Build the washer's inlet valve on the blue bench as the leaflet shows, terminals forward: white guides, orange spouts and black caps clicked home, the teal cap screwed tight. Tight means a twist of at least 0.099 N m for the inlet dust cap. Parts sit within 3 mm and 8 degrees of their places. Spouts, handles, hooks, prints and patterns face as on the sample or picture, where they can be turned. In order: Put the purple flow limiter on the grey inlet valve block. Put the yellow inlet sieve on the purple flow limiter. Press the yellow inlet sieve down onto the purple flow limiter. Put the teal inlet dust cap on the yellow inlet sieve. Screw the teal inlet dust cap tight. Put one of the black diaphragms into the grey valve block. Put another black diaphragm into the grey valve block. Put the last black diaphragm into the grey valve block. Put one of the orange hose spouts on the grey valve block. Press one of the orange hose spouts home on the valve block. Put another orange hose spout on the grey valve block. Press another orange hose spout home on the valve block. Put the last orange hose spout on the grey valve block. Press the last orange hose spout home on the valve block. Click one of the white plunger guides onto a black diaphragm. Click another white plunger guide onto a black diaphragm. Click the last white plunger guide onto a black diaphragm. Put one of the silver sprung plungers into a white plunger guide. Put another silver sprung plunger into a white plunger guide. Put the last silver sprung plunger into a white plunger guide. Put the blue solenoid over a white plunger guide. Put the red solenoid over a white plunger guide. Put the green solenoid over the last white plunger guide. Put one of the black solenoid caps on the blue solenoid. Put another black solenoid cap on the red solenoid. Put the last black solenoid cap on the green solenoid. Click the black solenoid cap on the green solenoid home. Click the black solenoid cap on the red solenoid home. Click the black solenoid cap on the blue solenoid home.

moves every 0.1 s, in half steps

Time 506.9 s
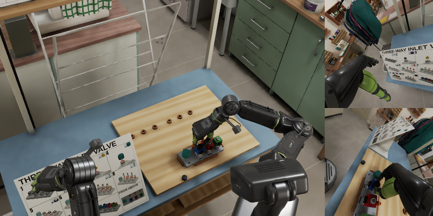C547 R554799476496600499406496466009t515531624i515564625m507545563r490542556l478541551e648773474 L441732381500600500591500459096t515512623i521394624m504394625r487393622l472396602e482725309

Rt500498500i500502500
Rt500496500i500504500
Rt500496500i500505500
R500496498t500496500i500503500m500500501r500500501l500500501
R501490496m500499505r500500503l500499503
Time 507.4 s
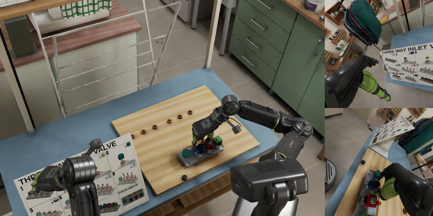C547 R554799476496600499406496466016t515525624i515569625m507544563r490542557l478541551e648773474 L441732381500600500591500459096t515512623i521394624m504394625r487393622l472396602e482725309

R501478496m500498507r500499503
R501462496m499499507r500498507l501498505
R501450496m499500506l500500504
R496450491500498500500m500500502l500500503
R490460482500492500500t500499500i500501500m500500502r500500502l500500502
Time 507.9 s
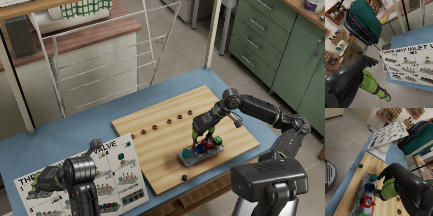C547 R553789474496600499406496465016t515525624i515569625m506543572r490540564l478540557e646770477 L441732381500600500591500459096t515512623i521394624m504394625r487393622l472396602e482725309

R483488466500484500500m500501502r500500502
R473516452500476500500
R466544438500470500500l501500501
R461560431500466502500
R460566428498466502500
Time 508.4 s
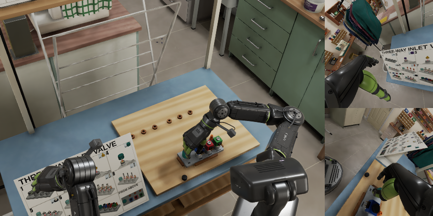C547 R545798460497600498418496443018t515524624i515570625m506544574r490540566l479539559e639764482 L440732381500600500591500459096t515512623i521394624m504394625r487393622l472396602e482725309

R463564431498468502500l500500501
R469558441500472502500
R477548454500478502500
R486532471500486502500
R495518485
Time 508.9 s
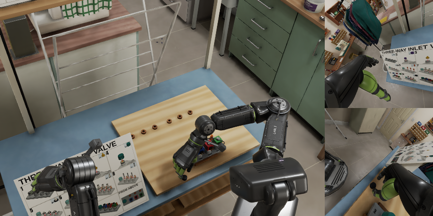C547 R538811449497600497431496427018t515524624i515570625m506544574r490540566l479539560e626758488 L440732381500600500591500459096t515512623i521394624m504394625r487393622l472396602e482725309

R499508494
R501502496500500500500
R500498498
hold
hold
R502502498
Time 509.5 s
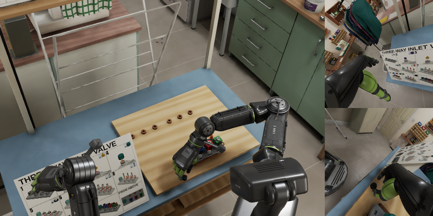C547 R538812448497600497431496427018t515524624i515570625m506544574r490540566l479539560e626758488 L440732381500600500591500459096t515512623i521394624m504394625r487393622l472396602e482725309

R502506498
R503512496
R501516496t501505500i500495500
R500514498
R500510498t500505500i500495500
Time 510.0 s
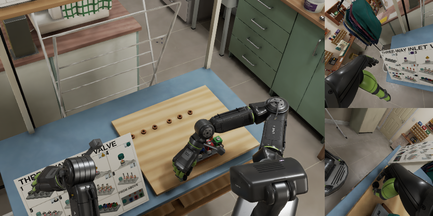C547 R538816448497600497431496427012t515528624i515566625m506544574r490540566l479539560e625758488 L440732381500600500591500459096t515512623i521394624m504394625r487393622l472396602e482725309

Rt500504500i500495500
Rt500504500i500495500
Rt500500499i500499500
Rt500504498i500495498m500500499r500500499l500500499
Rt500508497i501492497m500500497r500500497l500500497
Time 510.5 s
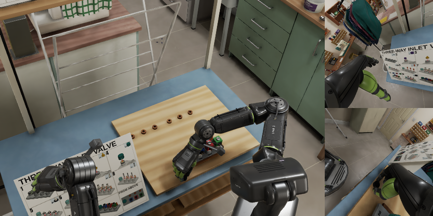C547 R538816448497600497431496427009t515529624i515563625m506544573r490540566l478539559e625758488 L441732381500600500591500459096t515512623i521394624m504394625r487393622l472396602e482725309

Rl501500497
Rm500500497r500500497
Rm500500497r500500497l501501498
Rm500500497l501500498
Rm500500497r500500497l500500498
Rm500500497r500500497l500500498
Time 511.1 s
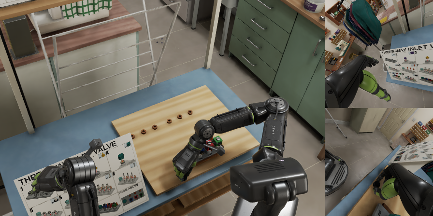C547 R538816448497600497431496427008t515530624i515563625m507544568r490540561l479540555e625758488 L441732381500600500591500459096t515512623i521394624m504394625r487393622l472396602e482725309

R500490498
R502478498m500500497r500501497l500501498
R504462501
R505450505500504500500m500500497l500501498
R515442515500510500500
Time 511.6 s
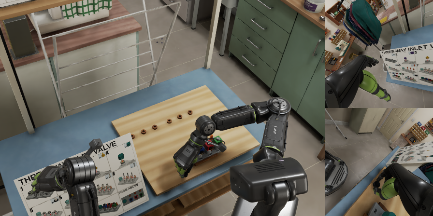C547 R538811449497600497431495428008t515530624i515563625m507544565r490541557l479541552e627758487 L440732381500600500591500459096t515512623i521394624m504394625r487393622l472396602e482725309

R527442530500516500500m500501498r499501499l500501499
R541448547500526498500e557534471
R550456563500534498500e565546464
R555460571500536498500t501508498r500502499e561548462
R559462571500538498500e553542460
